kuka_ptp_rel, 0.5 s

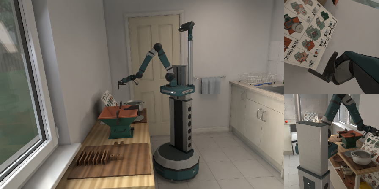R joints 41 15 133 -44 -72, 468 -390 341, 18 -91 -38, 98 15 10, 4, tips 15 37 124, 22 55 125, 4 56 125. Torso joints 704. Base. Camera 1502 1347 668, -59 -77 -23, -78 62 -6

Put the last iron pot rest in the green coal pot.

PTP_REL {A1 -12.06, A2 4.19, A3 -7.71, A4 4.03, A5 5.31}
GRIP(0.0)
